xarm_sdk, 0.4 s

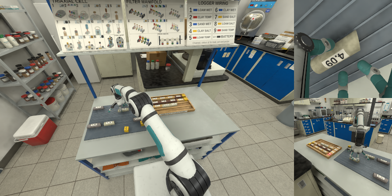R 719 302 920, 5 0 -100, 100 -2 5, 52, tips 0 -34 147, 113 -36 129, 20 27 147, -20 28 146, -113 -37 129. Base. Camera 25 173 1663, 72 -14 -68, -18 -98 0
arm.set_servo_cartesian([718.9, 301.9, 920.4, 177.1, 0.0, 89.1])
arm.set_gripper_position(282)
arm.move_thumb(0.0, -34.3, 146.6)
arm.move_index(112.5, -36.4, 129.1)
arm.move_middle(19.9, 27.4, 146.6)
arm.move_ring(-20.2, 27.9, 146.3)
arm.move_little(-113.1, -36.9, 128.9)
base.move(0.0, 0.0, 0.0)

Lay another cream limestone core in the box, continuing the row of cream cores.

arm.set_servo_cartesian([721.3, 302.1, 893.2, 177.0, 0.0, 89.1])
arm.set_gripper_position(233)
arm.move_thumb(0.0, -30.1, 145.1)
arm.move_index(111.0, -36.0, 130.6)
arm.move_middle(17.3, 23.9, 145.1)
arm.move_ring(-18.2, 25.4, 145.8)
arm.move_little(-111.6, -36.4, 129.9)
